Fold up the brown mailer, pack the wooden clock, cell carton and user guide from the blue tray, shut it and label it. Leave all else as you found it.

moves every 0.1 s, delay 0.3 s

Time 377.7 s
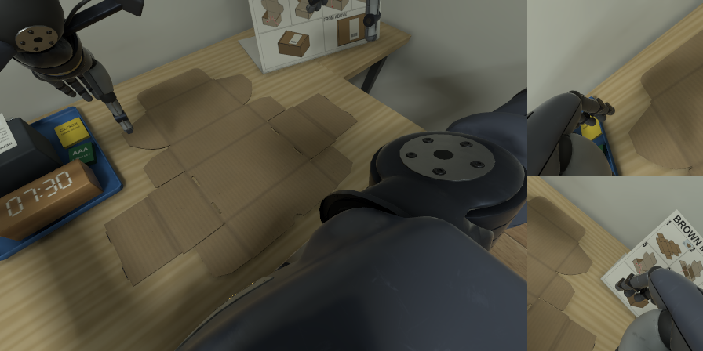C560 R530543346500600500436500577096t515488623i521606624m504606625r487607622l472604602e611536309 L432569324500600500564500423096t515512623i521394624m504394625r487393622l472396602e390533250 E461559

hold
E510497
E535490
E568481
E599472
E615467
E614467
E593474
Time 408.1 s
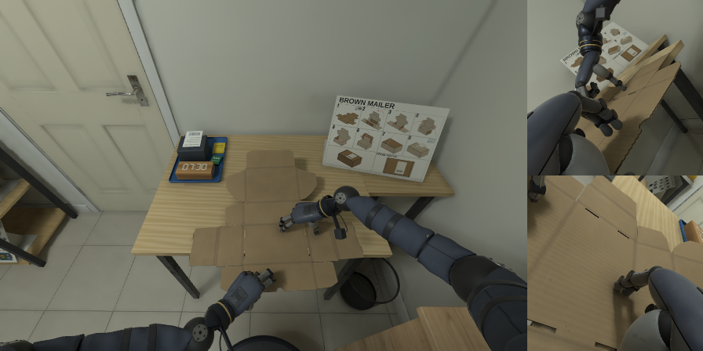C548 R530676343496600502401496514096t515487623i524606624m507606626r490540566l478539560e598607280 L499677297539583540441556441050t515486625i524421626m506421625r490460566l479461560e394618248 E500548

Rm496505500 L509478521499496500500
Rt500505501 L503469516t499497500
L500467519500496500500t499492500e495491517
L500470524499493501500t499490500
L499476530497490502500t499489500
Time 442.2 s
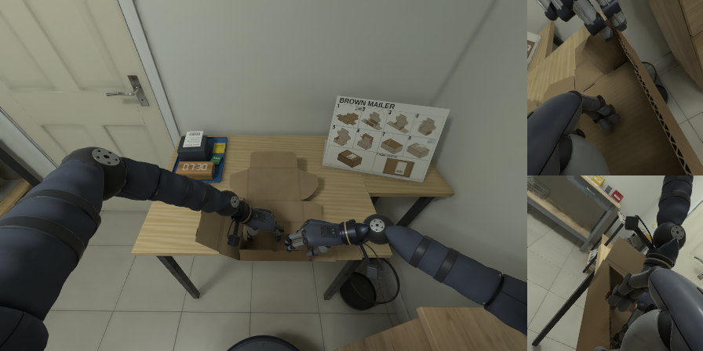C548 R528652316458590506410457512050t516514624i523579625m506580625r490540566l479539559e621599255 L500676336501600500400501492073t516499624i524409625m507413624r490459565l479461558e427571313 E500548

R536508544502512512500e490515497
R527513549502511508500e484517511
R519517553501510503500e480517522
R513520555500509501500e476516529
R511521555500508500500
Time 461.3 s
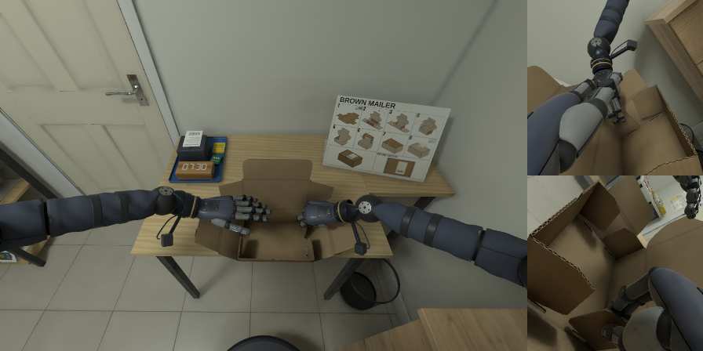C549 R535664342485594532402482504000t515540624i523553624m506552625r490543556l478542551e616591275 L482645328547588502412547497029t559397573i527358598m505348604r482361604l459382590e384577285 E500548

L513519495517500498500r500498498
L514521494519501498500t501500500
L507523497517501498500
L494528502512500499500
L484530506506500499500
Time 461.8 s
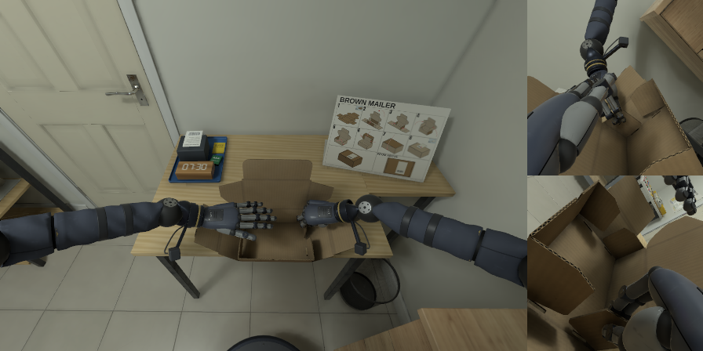C549 R535664342485594532402482504000t515540624i523553624m506552625r490543556l478542551e616591275 L487652327549585521413549508030t556396575i527356597m505347602r482355597l460377585e385586281 E500548

L480529508t498499500
L482525508
L488520506
L494515505498500501500t501500500
L498510506494500501500
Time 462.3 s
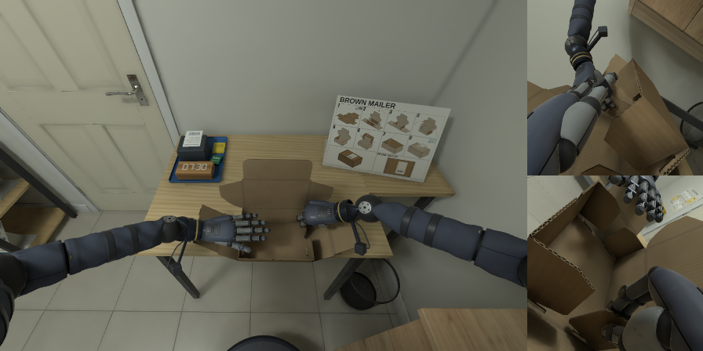C549 R535664342485594532402482504000t515540624i523553624m506552625r490543556l478542551e616591275 L480666330551581530414549514030t556396574i527356597m505347602r482355597l460377585e387597274 E500548

L499507508491499501500
L500508508490499500500t499500501
L500508507489500500500t498500501
L500509506489500501500t500501501
L500508504490500501500t501501501
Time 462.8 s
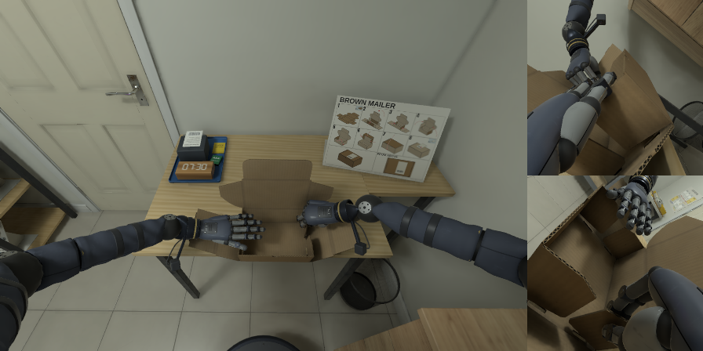C549 R535664342485594532402482504000t515540624i523553624m506552625r490543556l478542551e616591275 L478671333550584521414550508029t556396574i527356597m505347602r482355597l460377585e392599278 E500548

Rt510535481i497485493m498482490 L500508499490500501500
L500509496490500501500
L500509495490500501500t502502502
L500510495490500501500
L500511495490500501500t502503503
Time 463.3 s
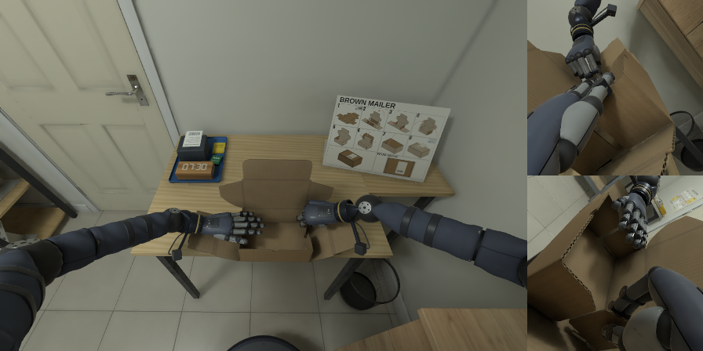C549 R535664342485594532402482504000t514541624i519553624m506552625r490543556l478542551e616591275 L478675333550586503414550498028t554395573i527356597m505347602r482355597l460377585e397599283 E500548

L500511495492500501500l499500500
Lt502503503
Ll498503504
Lt503503503
Rt510534482 Lt504503503l498505506
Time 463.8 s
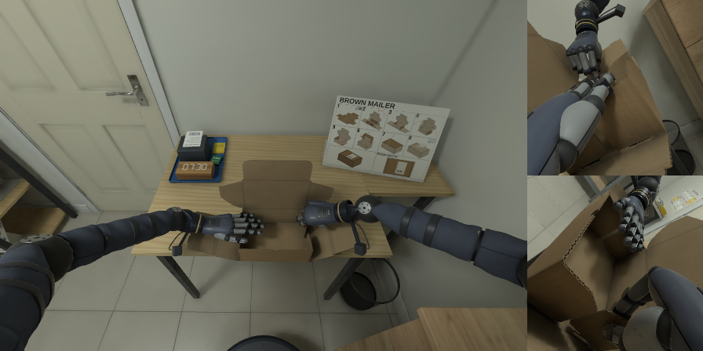C548 R535664342485594532402483504000t514541624i518553624m506552625r490543556l478542551e615591276 L478676332551586492414551491029t554396574i527356597m505347602r482355597l461373580e399599286 E500548

Rt509533483m498483490 Ll497506507
Rt505517494i502492497m499491496
Rt501500500i500501500m500499500 Lt501502502l497506506
Rt500499500i499502500m500502500 Ll498506506
Rt501498500i498503500m500503500 Lt500501502l498506506
Rt501497500i499504500m500503500 Lt502502503l498506505
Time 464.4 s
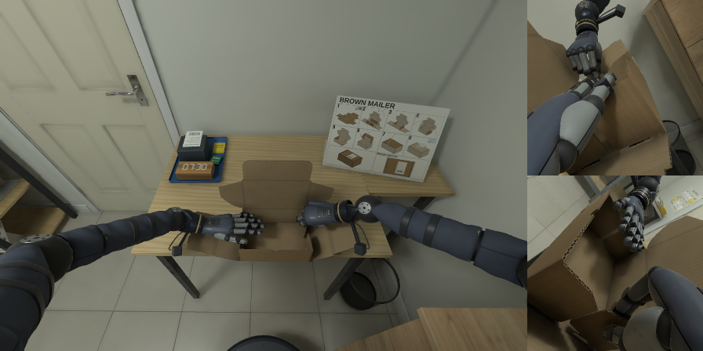C549 R535664342485594532402482504000t513540624i519553624m506552625r490543556l478542551e615591276 L478675331551586493414551491030t556396574i527356597m505347602r482355597l461375583e399599286 E500548

Rt501491500i500510501m500510500r500498502l500499502 Ll498506505
Rt501483500i501517501m500517500r500499503l500499503 Lt503502502
Rt501477500i501521501m500522500r500498507l501498506 Lt503502502l499503504
Rt501475500i501528500m500523500r500500505l501499504 Ll499502503
Ri502519500m500518500r500499503l500500503 Lt503503503
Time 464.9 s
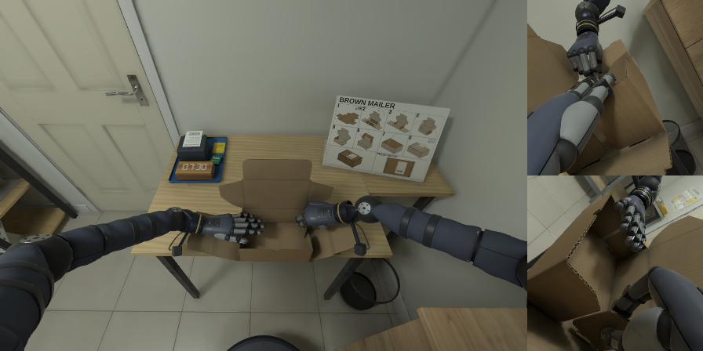C549 R535665341485594531402483504013t514533625i518561625m506561626r490542557l478541552e615591276 L478675331551586493414551492029t555396575i527356597m505347602r482355597l460380587e399599286 E500548

Ri502510499r500500502l500500502 Ll500504505
Ri504501500r500500502
Ri503500500r500500502 Lt503503503
Rl501500501 Lt503503502l499503504
Rr500499501
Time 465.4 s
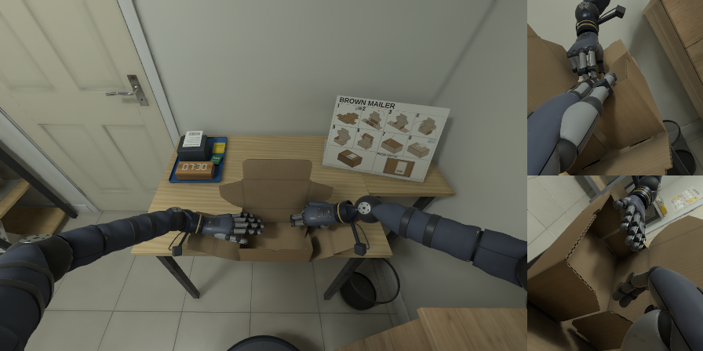C549 R535665341485594531402483504069t515505625i521589625m506589626r490541563l478540557e615591276 L478675332551586493414551492030t556396575i527356597m505347602r482355597l460378586e399599286 E500548

Rr500499501 Lt503502501l498503504
R500487498l500499501 Lt502502501
R500465493r500500501 Lt502501501l498506506
R509455490497497501500 Ll498507507
R523460490491493503500 Ll498508508
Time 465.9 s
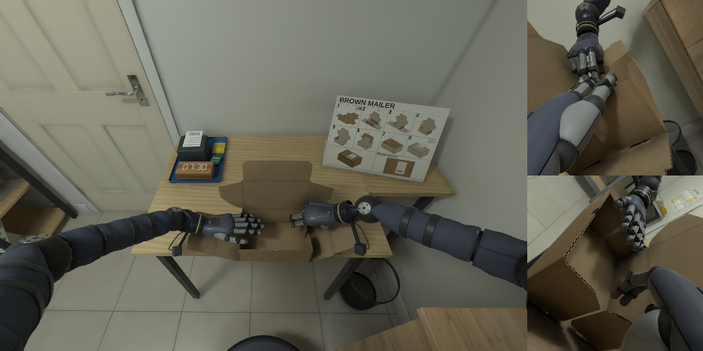C549 R535664341485594531402483504070t515505625i523589625m506589626r490540565l479540559e616590276 L479675332551586493414551492030t557397575i527356597m505347602r482355597l461375583e399599286 E500548

R533468492487490505500e514483489 Lt500501501l497505504
R538474495486489506500e509487494 Lt501501501
R542478497485488507500e506491495 Lt500501501l496503502
R545482496485488508500e502495499 Ll496503501
R549492497489491508500e502498498 Ll496503501
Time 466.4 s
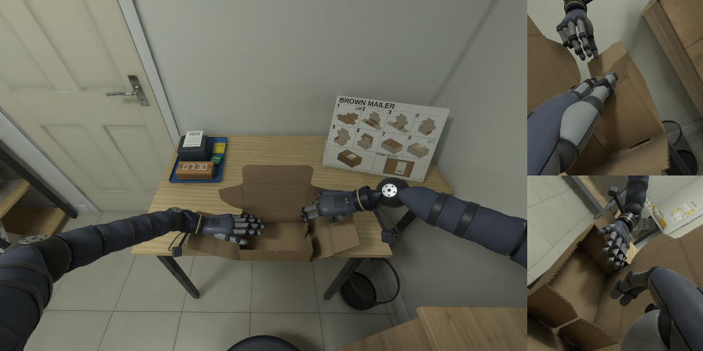C548 R543645336479596520402479498070t515505625i523589625m506589626r490540566l478539560e623581272 L479675332551586494414551493030t557397575i527356597m505347602r482355597l462378587e398599286 E500548

R553506499493495509500e501502497 Lt500501502l495503501
R555516501496498509500 Lt502501502l495503501
R555520502497499509500 Lt500501502l495503501
R539516502498500506500 Lt501501501l496503500
R517508502 Lt500501501l496502499
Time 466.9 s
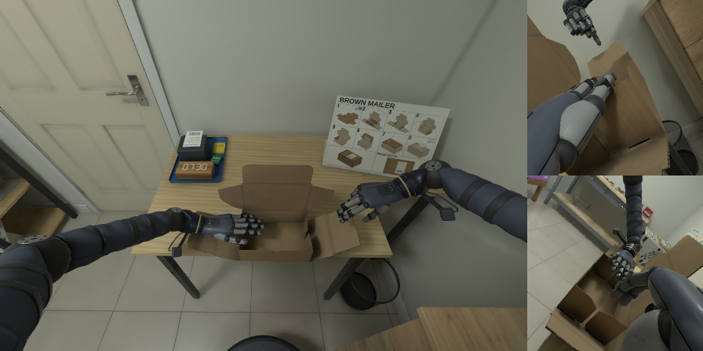C548 R571639332463593496408463487070t515505625i523589625m506589626r490540566l478539560e625579269 L479675332551586495414551493030t555396574i527356597m505347602r482355597l461378586e398599286 E500548

R503503502 Ll497503501
Ll498501500
Lt501502503
Lt502502503l500502502
Ll500502503
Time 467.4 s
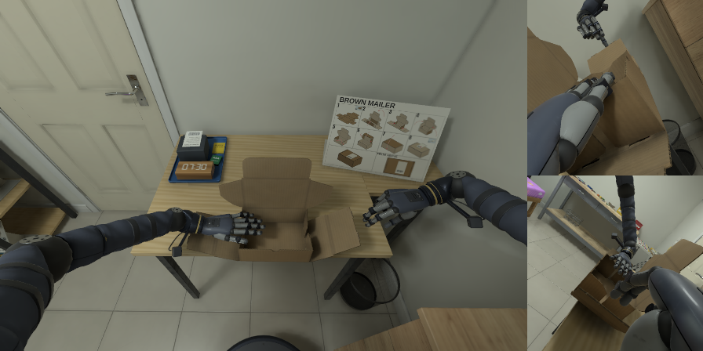C549 R584644331456590494411456488070t515505625i523589625m506589626r490540566l478539560e624582269 L478676331551586493414551491029t555395573i527356597m505347602r482355597l457377583e399599285 E500548

R499500500 Lt502503503l501502504
Lt501503504l501502504
Ll502503505
R500501501
Lt501502503l501504505
